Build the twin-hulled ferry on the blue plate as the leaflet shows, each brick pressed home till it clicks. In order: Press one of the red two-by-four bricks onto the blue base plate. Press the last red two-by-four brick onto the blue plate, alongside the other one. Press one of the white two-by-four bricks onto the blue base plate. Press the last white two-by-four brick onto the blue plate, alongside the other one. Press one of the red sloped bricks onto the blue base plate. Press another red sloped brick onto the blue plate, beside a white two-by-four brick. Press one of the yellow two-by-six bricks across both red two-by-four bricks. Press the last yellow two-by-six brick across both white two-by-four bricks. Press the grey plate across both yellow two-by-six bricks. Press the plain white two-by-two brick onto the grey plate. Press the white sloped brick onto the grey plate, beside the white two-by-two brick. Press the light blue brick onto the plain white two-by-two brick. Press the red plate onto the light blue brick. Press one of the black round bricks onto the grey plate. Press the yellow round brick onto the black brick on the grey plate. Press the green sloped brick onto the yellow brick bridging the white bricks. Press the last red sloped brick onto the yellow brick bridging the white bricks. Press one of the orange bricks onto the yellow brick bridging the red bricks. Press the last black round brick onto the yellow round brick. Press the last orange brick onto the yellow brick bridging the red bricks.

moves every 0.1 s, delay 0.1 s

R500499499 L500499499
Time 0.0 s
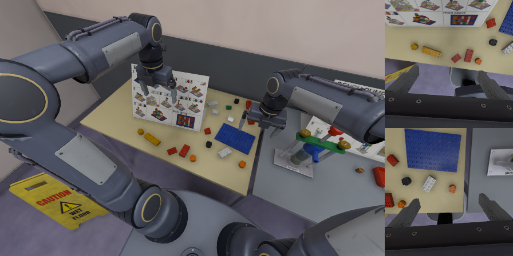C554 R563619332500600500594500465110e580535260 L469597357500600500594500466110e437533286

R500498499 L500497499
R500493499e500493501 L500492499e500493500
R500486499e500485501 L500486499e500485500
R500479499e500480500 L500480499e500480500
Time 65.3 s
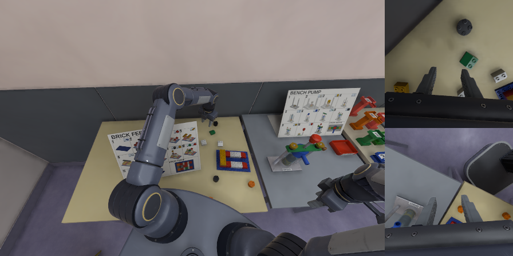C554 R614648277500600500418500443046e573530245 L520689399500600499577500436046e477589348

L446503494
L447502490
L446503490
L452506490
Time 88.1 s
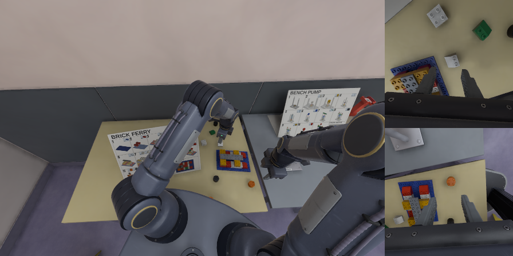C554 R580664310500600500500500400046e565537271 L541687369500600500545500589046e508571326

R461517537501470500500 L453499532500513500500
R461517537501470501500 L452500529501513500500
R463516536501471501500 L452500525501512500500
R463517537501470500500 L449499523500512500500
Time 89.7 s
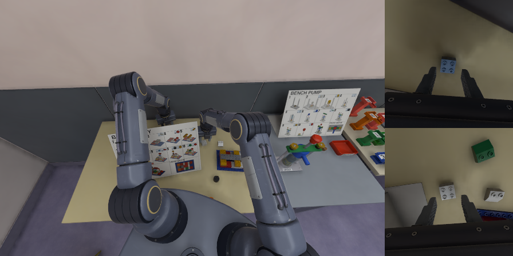C554 R519696369501600499598500518046e543586312 L460696392501600500594499535046e450575343

L499502499
R500499499
hold
R500499499500500500500
hold
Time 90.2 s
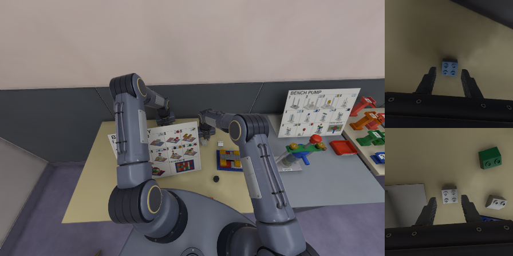C554 R518697370500600500597500523046e543589313 L459697392501600500594499533046e449577344

L502499499
L503499498
hold
hold
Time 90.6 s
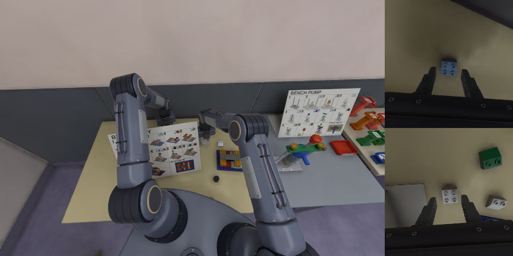C554 R518697370500600500597500524046e542589313 L460697392501600500594499533046e449577344

hold
R501507499
R502514499
R502516499
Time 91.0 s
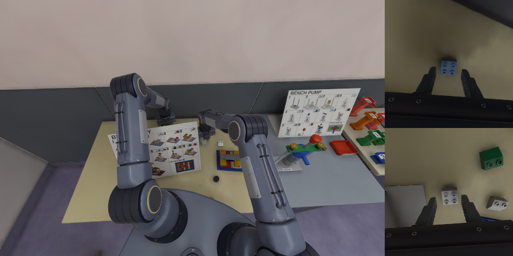C554 R518699370500600500597500524046e542590314 L460697392501600500594499533046e449577344

R501513499501500500475
R501507499
R500503498
R500500499
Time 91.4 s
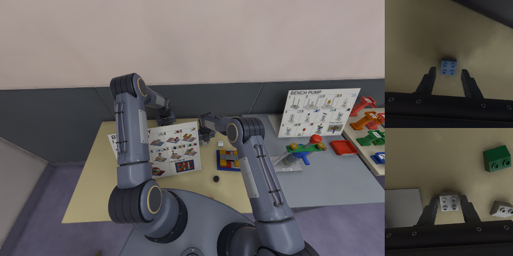C554 R518704370500600500597500524035e542594315 L460697392501600500594499533046e449577344

hold
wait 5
R502500498
hold
hold
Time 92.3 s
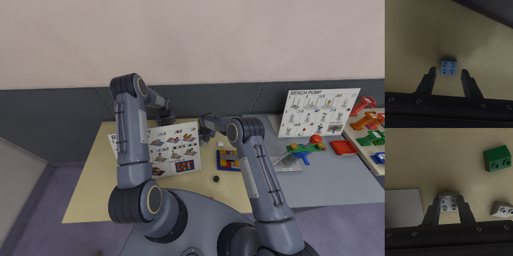C554 R519704370500600501597500524031e542594315 L460697392501600500594499533046e449577344

hold
R504489496500497500500
R509479493500492500500
R520472485500484500500
R532471477500476500500
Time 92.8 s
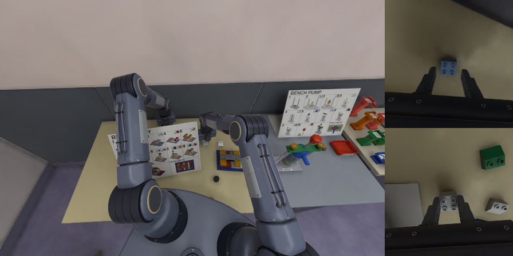C554 R520700368500600501596500529031e544589314 L460697392501600500594499533046e449577344

R538473473500473500500
R541476471499472499500
R541478470499472499500
R542478469500472500500
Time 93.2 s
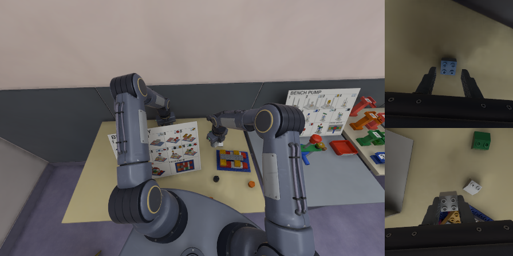C554 R536688358500600501577500563031e559573308 L460697392501600500594499533046e449577344

R542481469500472500500
R541486470499471500500
R533500476499471500500
R525513483500473500500
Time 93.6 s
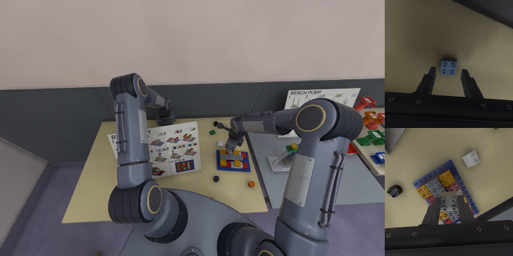C554 R554681345500600501543500590031e576562299 L460697392501600500594499533046e449577344

R514518490500477500500
R506516495500482500500
R501509498500490500500
R500502499
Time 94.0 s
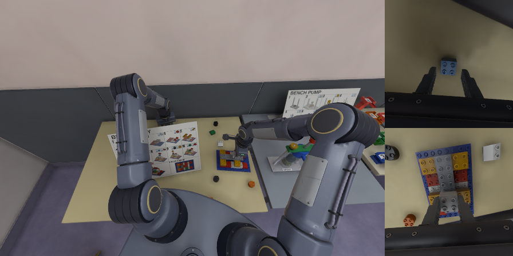C554 R561687340499600500509500600031e584566299 L460697392501600500594499533046e449577344

hold
hold
R500503499
R499507499
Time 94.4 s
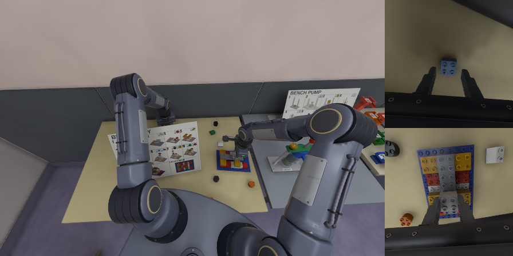C554 R561688340499600500506500600031e584566299 L460697392501600500594499533046e449577344

R499506499
R500503499
R500502499
R500503499
